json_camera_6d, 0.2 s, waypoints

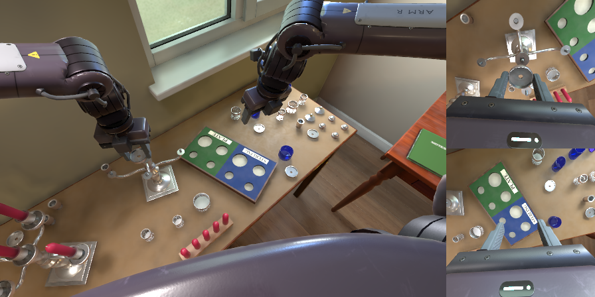R 94 -96 602, -12 35 93, 88 -40 27, 62. L -234 17 572, 0 56 83, 99 -12 8, 46. Base. Camera 1499, 0 -56 -83
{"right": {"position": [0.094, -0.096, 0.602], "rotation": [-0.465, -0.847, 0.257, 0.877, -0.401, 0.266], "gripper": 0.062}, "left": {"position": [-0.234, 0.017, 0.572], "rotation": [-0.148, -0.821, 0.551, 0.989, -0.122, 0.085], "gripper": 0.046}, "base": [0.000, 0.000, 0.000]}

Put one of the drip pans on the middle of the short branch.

{"right": {"position": [0.094, -0.097, 0.603], "rotation": [-0.465, -0.847, 0.258, 0.877, -0.401, 0.267], "gripper": 0.062}, "left": {"position": [-0.234, 0.011, 0.593], "rotation": [-0.148, -0.824, 0.546, 0.989, -0.127, 0.077], "gripper": 0.038}, "base": [0.000, 0.000, 0.000]}
